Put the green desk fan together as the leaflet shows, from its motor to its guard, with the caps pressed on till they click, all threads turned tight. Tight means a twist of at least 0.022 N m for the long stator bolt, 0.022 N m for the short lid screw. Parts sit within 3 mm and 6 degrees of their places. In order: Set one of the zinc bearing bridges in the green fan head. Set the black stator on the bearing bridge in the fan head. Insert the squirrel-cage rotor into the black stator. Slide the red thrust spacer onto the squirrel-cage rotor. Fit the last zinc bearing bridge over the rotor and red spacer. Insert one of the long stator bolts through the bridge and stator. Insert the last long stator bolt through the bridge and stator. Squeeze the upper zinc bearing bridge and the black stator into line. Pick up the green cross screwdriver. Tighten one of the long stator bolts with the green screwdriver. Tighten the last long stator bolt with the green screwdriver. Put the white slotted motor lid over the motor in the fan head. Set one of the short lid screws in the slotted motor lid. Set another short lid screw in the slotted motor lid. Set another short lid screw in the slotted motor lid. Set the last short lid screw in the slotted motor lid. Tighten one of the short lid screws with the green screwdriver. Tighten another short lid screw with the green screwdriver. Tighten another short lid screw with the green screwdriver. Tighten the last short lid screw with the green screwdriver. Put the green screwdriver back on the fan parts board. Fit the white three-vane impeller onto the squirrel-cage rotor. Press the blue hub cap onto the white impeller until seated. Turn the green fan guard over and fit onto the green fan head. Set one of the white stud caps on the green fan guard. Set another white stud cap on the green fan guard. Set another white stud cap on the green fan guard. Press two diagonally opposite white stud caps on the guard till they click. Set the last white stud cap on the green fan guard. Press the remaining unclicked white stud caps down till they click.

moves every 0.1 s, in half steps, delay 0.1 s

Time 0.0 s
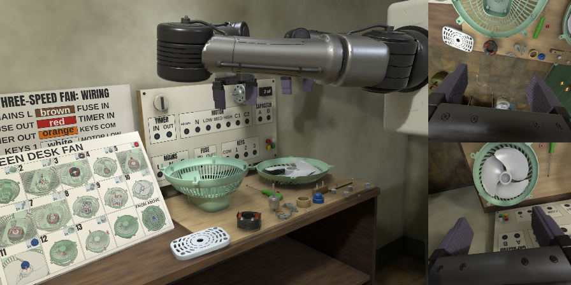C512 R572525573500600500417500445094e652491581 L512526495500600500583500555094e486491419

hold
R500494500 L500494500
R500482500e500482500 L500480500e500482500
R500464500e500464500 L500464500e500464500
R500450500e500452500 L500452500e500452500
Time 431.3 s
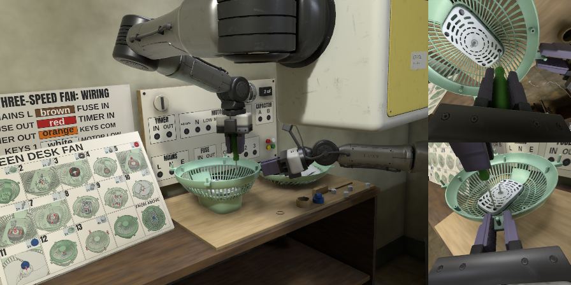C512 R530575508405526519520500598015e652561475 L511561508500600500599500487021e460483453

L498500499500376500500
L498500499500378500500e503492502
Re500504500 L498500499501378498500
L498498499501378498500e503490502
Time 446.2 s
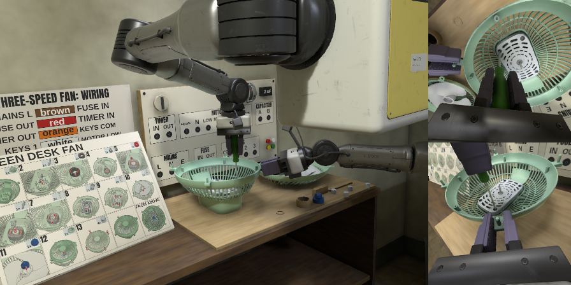C512 R530575508405526519520500598015e652562476 L511562508500600500405500530020e458486452

L500502500500504500500
L500502500
hold
L500500500499494502500
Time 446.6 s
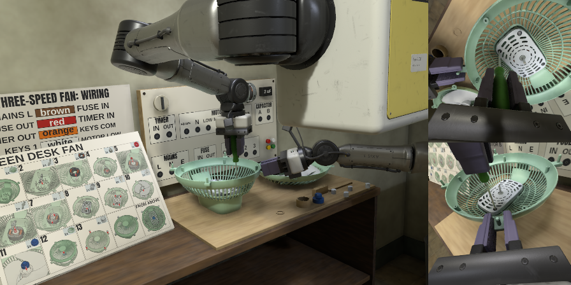C512 R530575508405526519520500598015e652562476 L511562508501600500406500535020e458486452

L500496500499480502500
L500496500500442500500e500490503
L500498500500404500500
L500500500500384500500
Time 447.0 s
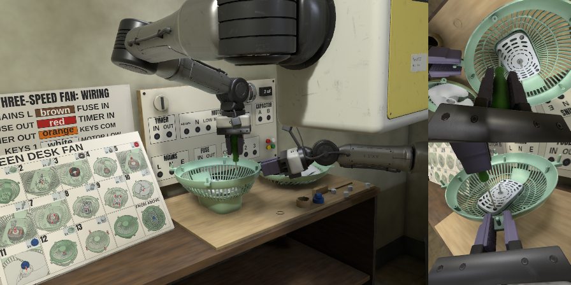C512 R530575508405526519520500598015e652562476 L511561508500600500400500497020e458485452

L501500498500380500500e500498503
L502498501500378500500
L502498501500378500500e505494504
L502500501500378500500
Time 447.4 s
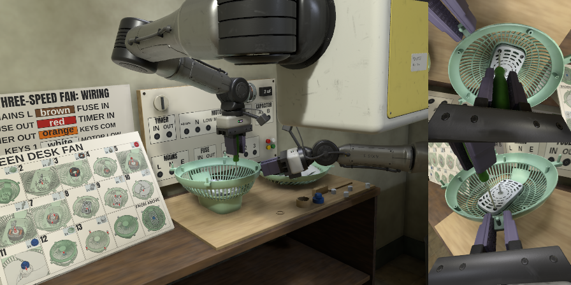C512 R530575508405526519520500598015e652561476 L511561508500600500438500422020e459485452

L500500500500380500500e506494502
L500500500500380500500
L499498502500380500500e503496502
L499500502500380500500
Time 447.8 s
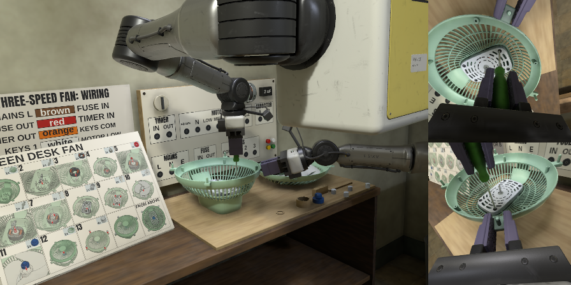C512 R530575508405526519520500598015e652562476 L511561508500600500520500402020e459484453

L499500502500378500500e505496504
L499500502500378500500
L499500502500380500500e505492504
Re500502500 L500500500500380500500
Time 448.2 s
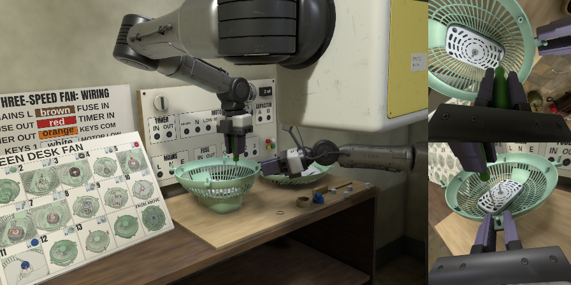C512 R530575508405526519520500598015e652561476 L511561508500600500588500452020e460483453

L500500500500380500500e503492502
Re500506500 L498500499501378498500
L499498502501378498500e503490502
L498502499500380500500
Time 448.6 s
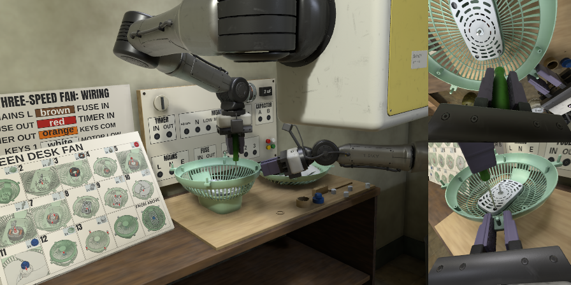C512 R530575508405526519520500598015e652562475 L511562508500600500593500537020e460482453

L497496500500380500500e505488504
Re500506503 L498502499500380500500
L498500499500378500500e503486500
L500500497500378500500
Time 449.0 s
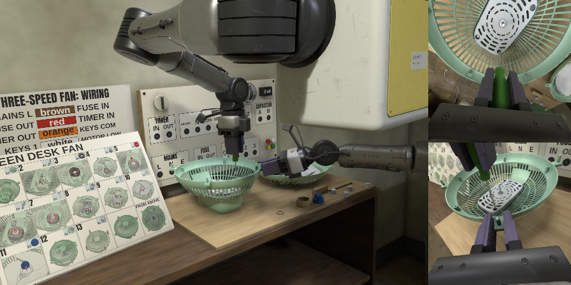C512 R530575508405526519520500598015e652562475 L510562508500600500532500595020e461480453

L500496500500386500500
L500500500500420500500
L500500500500458500500
L500500500500484500500
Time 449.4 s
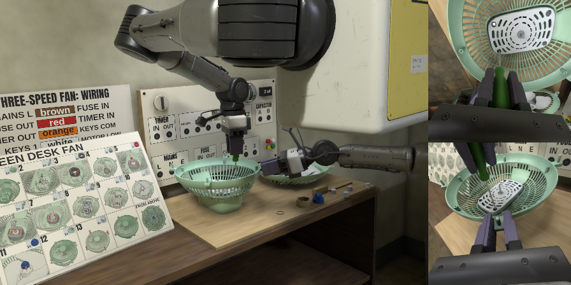C512 R530575508405526519520500598015e652562475 L510561508500600500473500596020e461479454

hold
hold
L500502500e503496502
Le503496502
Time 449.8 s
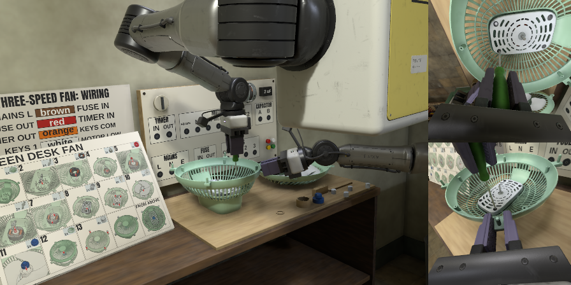C512 R530575508405526519520500598015e652562476 L510561508500600500471500596020e461479454

L500504500
L498506499500508500500
L498504499500550500500
L500504500500594500500e497506498
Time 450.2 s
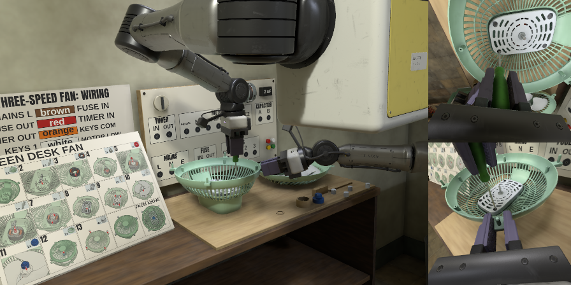C512 R530575508405526519520500598015e652561475 L510562508500600500485500599020e461479454

L500504500500618500500
L502504501500624500500
L502504501500626500500e497510498
Re500500500 L502504501500626500500
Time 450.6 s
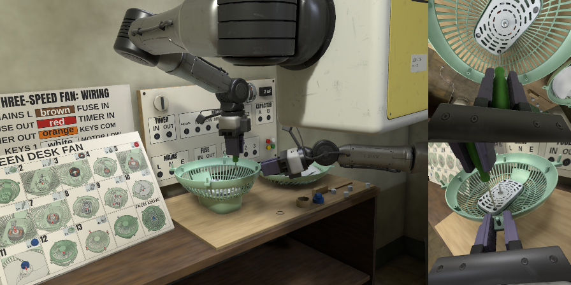C512 R530575508405526519520500598015e652562475 L510562508500600500565500576020e461481453

L501504498500626500500
L501504498500618500500
L501504498500576500500
L501504498500530500500
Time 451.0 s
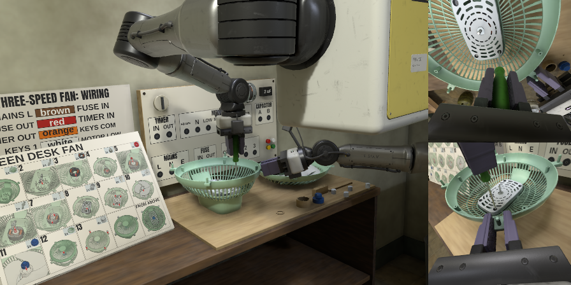C512 R530575508405526519520500598015e652562475 L511562508500600500600500510020e460483453

hold
hold
L501504498500550500500e502500501
L503504500500598500500
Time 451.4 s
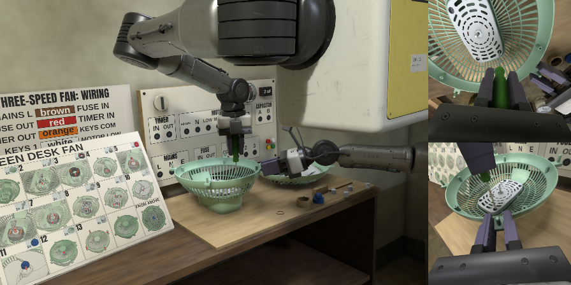C512 R530575508405526519520500598015e652562475 L511562508500600501600500495020e460482453

L503504500500622500500
L501504498497624500500e500510500
L500504497499624502500
L501504496500624500500e498504499
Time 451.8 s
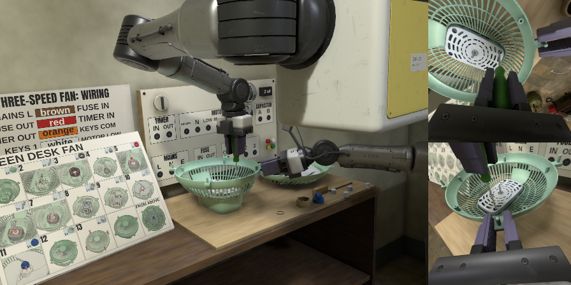C512 R530575508405526519520500598015e652562475 L511562508500600500560501420020e460484453

L501504496500626500500
L500504497498618499500e502504501
L500504497497576500500
hold
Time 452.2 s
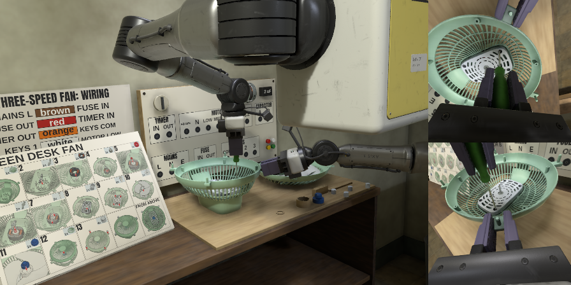C512 R530575508405526519520500598015e652562475 L511562508500600500488500401020e459484453

L500504497500506500500
hold
hold
L500504497499548502500
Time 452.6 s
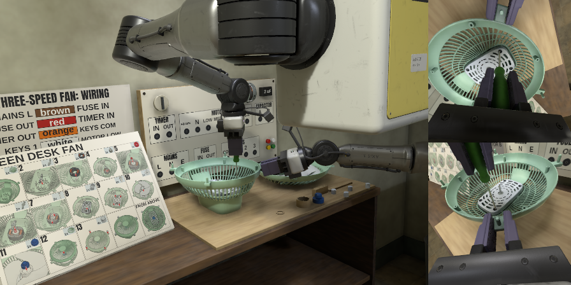C512 R530575508405526519520500598015e652562475 L511562508500600501485501401020e459484453

L500504497499598502500
L500504497500622500500e497506500
L500504497498624499500
L500504497498624499500e499500502
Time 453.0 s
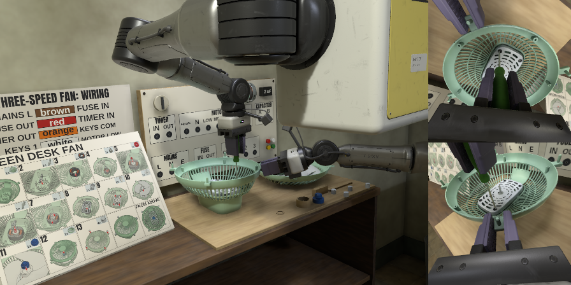C512 R530575508405526519520500598015e652562475 L511562508500600501420500440020e459485452

L498504499499624502500
L500504497499624502500
L500504497500616500500e497506498
L498504499498576499500
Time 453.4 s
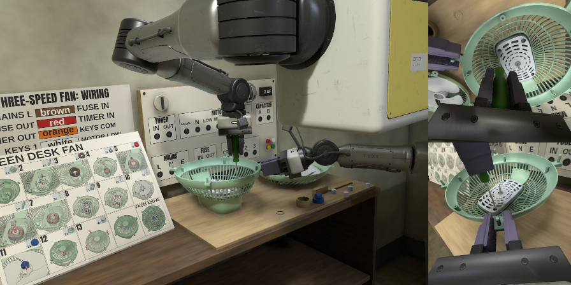C512 R530575508405526519520500598015e652562475 L511562508500600501402499522020e458485452

hold
hold
hold
L500500497500494500500
L500498497500482500500
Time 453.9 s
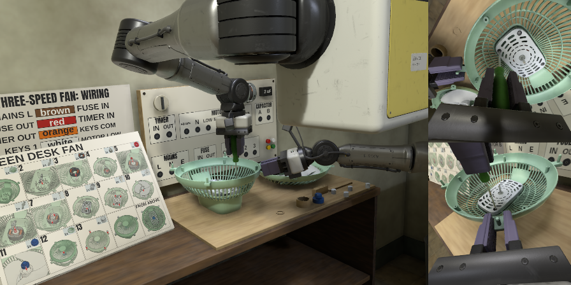C512 R530575508405526519520500598015e652562475 L511562508500600501406500534020e458485452

L501496498498444499500
L503496500498404499500e502496504
L502498501500384500500
L500500500500380500500e503492500
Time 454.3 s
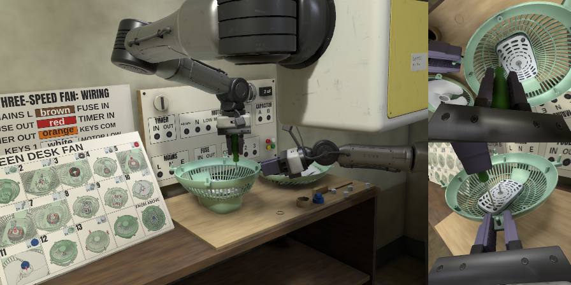C512 R530575508405526519520500598015e652562475 L511561507500600500401500486020e458485452

L501500498500380500500
L502500501500380500500
L502500501500378500500e506498505
L502500501500378500500
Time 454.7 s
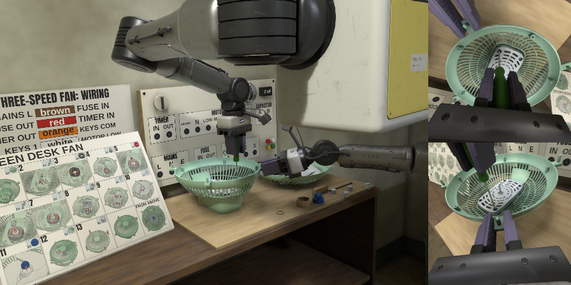C512 R530575508405526519520500598015e652562475 L511561508500600500446500416020e459485452

L500498500500380500500e505494504
L500500500498380499500
L499500502500380500500e505494504
L499500502500378500500
